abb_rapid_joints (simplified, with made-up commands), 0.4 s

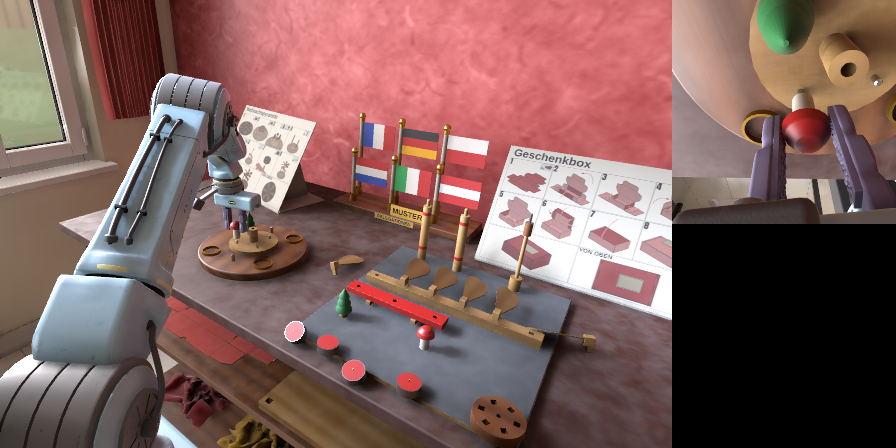R joints -33 53 13 66 -32 72 11, 567 409 82, 1 0 -100, 25 -97 0, 28. Torso joints 451. Base. Camera -16 -336 500, 74 54 -41, 60 -80 3
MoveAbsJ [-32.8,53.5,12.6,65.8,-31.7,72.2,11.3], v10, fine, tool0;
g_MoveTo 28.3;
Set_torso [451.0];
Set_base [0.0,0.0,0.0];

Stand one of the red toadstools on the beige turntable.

MoveAbsJ [-32.8,53.7,12.7,65.7,-31.7,72.6,11.1], v10, fine, tool0;
g_MoveTo 0.0;
